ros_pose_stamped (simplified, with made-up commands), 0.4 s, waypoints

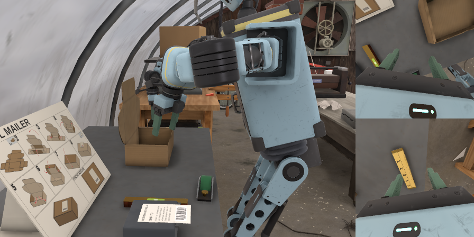R 494 -370 71, 0 0 -100, 23 -97 0, 66. L 339 237 172, 22 -14 -96, -52 -86 1, 78. Base. Camera 189 1204 446, 10 -97 -24, -99 -11 0
right_pose: {position: {x: 0.4935, y: -0.3702, z: 0.0715}, orientation: {x: -0.993, y: -0.115, z: 0.002, w: 0.000}}
right_gripper: {position: 0.0655}
left_pose: {position: {x: 0.3392, y: 0.2367, z: 0.1723}, orientation: {x: 0.955, y: -0.265, z: 0.128, w: 0.039}}
left_gripper: {position: 0.0778}
base: {forward: 0.0000, left: 0.0000, turn_left: 0.000}

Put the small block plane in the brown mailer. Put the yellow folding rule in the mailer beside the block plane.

right_pose: {position: {x: 0.4952, y: -0.3721, z: 0.0693}, orientation: {x: -0.993, y: -0.115, z: 0.002, w: 0.001}}
left_pose: {position: {x: 0.3411, y: 0.2347, z: 0.1717}, orientation: {x: 0.955, y: -0.266, z: 0.127, w: 0.039}}
base: {forward: -0.0320, left: 0.0154, turn_left: 0.031}
